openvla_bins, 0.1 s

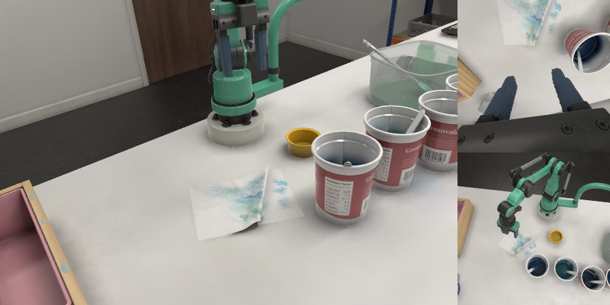R 24 -133 598, 10 90 43, 93 -24 27, 45. Camera 1370, -8 -84 -54

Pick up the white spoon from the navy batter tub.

146 134 131 122 141 137 109
